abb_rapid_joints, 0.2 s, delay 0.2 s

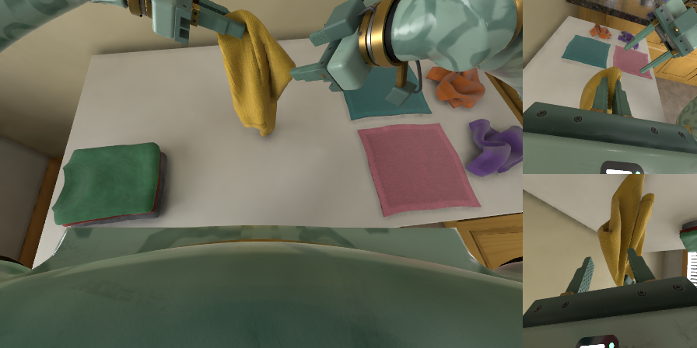R joints 78 45 -59 141 -155 96 172, 451 -79 1054, 59 47 -66, -79 49 -36, 56. L joints 86 48 -72 108 132 -50 -25, 499 43 1072, 9 -90 -42, -99 -11 1, 8. Torso joints 281. Base. Head 0 69. Camera 146 0 1290, 36 0 -93, 0 -100 0
T_ROB_R: MoveAbsJ [78.0,44.9,-58.7,140.7,-154.7,95.8,171.9], vmax, fine, tool0;
T_ROB_R: g_MoveTo 56.3;
T_ROB_L: MoveAbsJ [86.1,48.4,-72.2,108.5,132.3,-50.2,-25.1], vmax, fine, tool0;
T_ROB_L: g_MoveTo 8.3;
Set_torso [281.2];
Set_base [0.0,0.0,0.0];
Set_head [0.1,68.8];

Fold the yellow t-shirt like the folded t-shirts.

T_ROB_R: MoveAbsJ [74.7,42.8,-57.7,142.4,-163.2,100.7,172.2], vmax, fine, tool0;
T_ROB_L: MoveAbsJ [86.2,48.0,-72.0,107.5,132.8,-50.7,-25.5], vmax, fine, tool0;
T_ROB_L: g_MoveTo 6.0;
